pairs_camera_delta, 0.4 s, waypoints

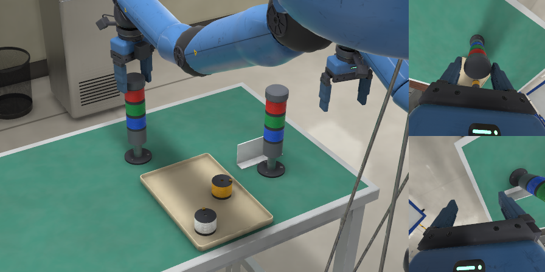R 342 -85 1679, -1 83 56, -95 17 -27, 94. L -171 -133 1659, -1 83 56, 70 -39 59, 66. Base. Camera 1045, 1 -83 -56

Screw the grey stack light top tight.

R: position x=+0 y=+0 z=-1 | L: rotation rx=+0.4 ry=-43.9 rz=-29.5 | base forward=+0 left=+0 turn_left=+0.0
